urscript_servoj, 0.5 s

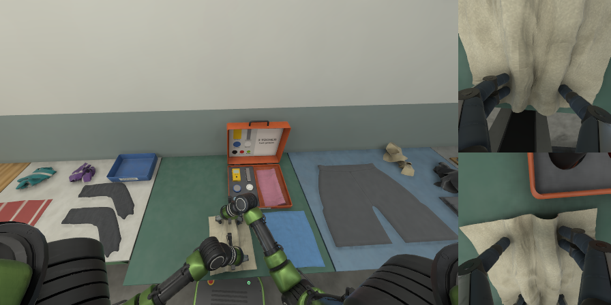R joints -29 -6 107 36 -84 115, 376 12 16, 0 -1 -100, 10 -100 1, 78, tips 0 -49 145, 12 46 146, -12 46 146. L joints -53 -29 125 22 -62 144, 207 -5 17, 0 1 -100, 10 -100 -1, 78, tips 0 48 145, 12 -48 146, -12 -47 146. Torso joints 668. Base. Camera 109 4 852, 67 3 -74, 4 -100 0
servoj([-0.4987, -0.1000, 1.8602, 0.6283, -1.4695, 1.9992]) # right
rq_move(97) # right
set_thumb([0.000, -0.049, 0.145]) # right
set_index([0.012, 0.046, 0.146]) # right
set_middle([-0.012, 0.046, 0.146]) # right
servoj([-0.9217, -0.4996, 2.1735, 0.3855, -1.0906, 2.5138]) # left
rq_move(97) # left
set_thumb([0.000, 0.048, 0.145]) # left
set_index([0.012, -0.048, 0.146]) # left
set_middle([-0.012, -0.047, 0.146]) # left
set_torso([0.668])
set_base([0.000, 0.000, 0.0000])

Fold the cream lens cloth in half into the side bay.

servoj([-0.5213, -0.0919, 1.8470, 0.6172, -1.4570, 2.0170]) # right
rq_move(143) # right
set_thumb([0.000, -0.035, 0.145]) # right
set_index([0.012, 0.036, 0.146]) # right
set_middle([-0.012, 0.036, 0.146]) # right
servoj([-0.8972, -0.5188, 2.1778, 0.4046, -1.0870, 2.4823]) # left
rq_move(142) # left
set_thumb([0.000, 0.035, 0.145]) # left
set_index([0.012, -0.036, 0.146]) # left
set_middle([-0.012, -0.036, 0.146]) # left
set_base([0.000, 0.000, -0.0003])
